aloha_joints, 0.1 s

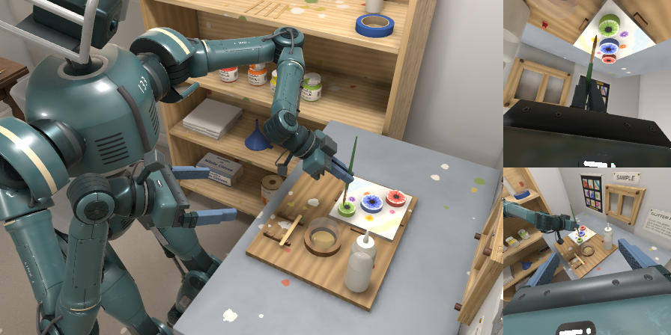R joints 38 23 -7 139 -113 90 5, 397 -78 1171, 51 77 -38, 84 -54 3, 110. L joints 87 52 -97 120 -147 86 -84, 530 256 999, 71 30 -64, -38 92 1, 8. Torso joints 412. Base. Camera 753 -504 1726, -40 62 -67, 85 52 -3
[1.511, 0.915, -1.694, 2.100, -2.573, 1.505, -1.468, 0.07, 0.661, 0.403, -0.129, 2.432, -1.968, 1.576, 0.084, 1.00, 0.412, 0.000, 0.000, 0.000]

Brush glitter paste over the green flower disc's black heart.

[1.480, 0.979, -1.718, 2.097, -2.633, 1.437, -1.475, 0.00, 0.661, 0.404, -0.129, 2.432, -1.969, 1.576, 0.084, 1.00, 0.412, 0.000, 0.000, 0.000]
